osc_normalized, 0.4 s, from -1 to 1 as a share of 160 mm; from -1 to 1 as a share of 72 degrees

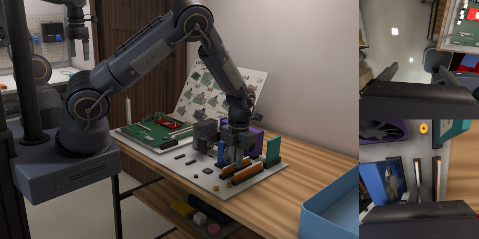R 458 -402 800, 0 0 -100, -2 -100 0, 6. L 315 347 1073, 0 0 -100, 0 -100 0, 110. Base. Camera -344 -1014 1315, 63 70 -34, 74 -67 0

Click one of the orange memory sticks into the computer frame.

[0.002, 0.001, 0.431, 0.000, 0.000, 0.000, 1.00, -0.002, 0.000, 0.001, 0.000, 0.000, 0.000, -1.00, 0.000, 0.000, 0.000]
